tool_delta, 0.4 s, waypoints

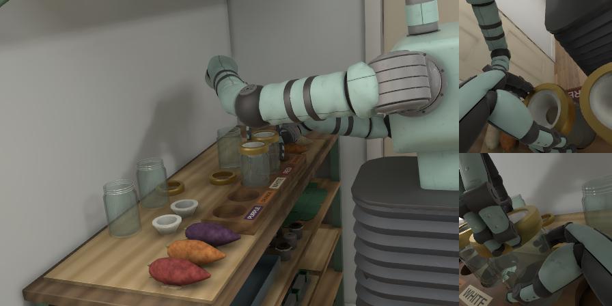R 60 466 1422, -19 40 -90, -98 0 21, 70, tips 15 -1 105, 18 81 105, 3 82 105. L 57 400 1420, 0 100 0, -98 0 -22, 69, tips 18 1 105, 16 -81 105, 1 -79 105. Base. Camera 539, -3 30 95, 100 9 0

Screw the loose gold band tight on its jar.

R500500502501500500485t499522500i500486501m501495500 L501502501500500508485t488468497i502522501m502511500 B500500500
